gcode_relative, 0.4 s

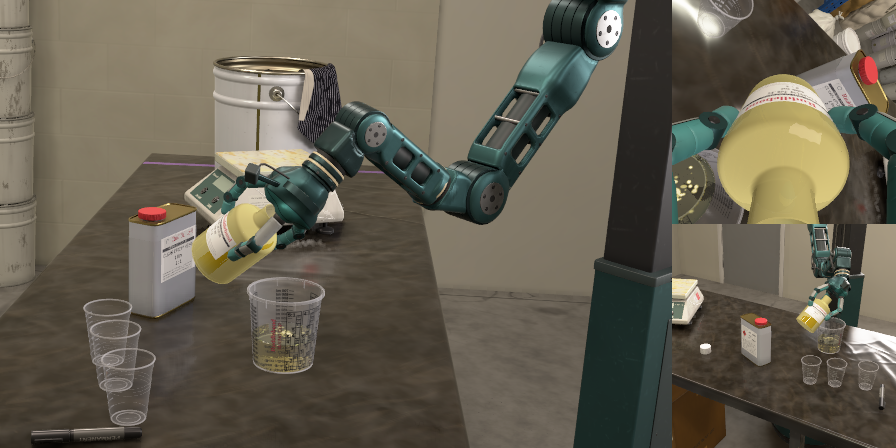R 259 563 187, 72 23 -66, 55 -77 33, 76, tips 0 -46 152, 39 23 152, -41 24 152. Camera -942 1549 648, 69 -67 -27, -69 -72 5

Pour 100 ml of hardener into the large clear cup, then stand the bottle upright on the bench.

G91 G1 X-11.7 Y-9.5 Z22.1 A2.0 B11.8 C-9.3 S60.9
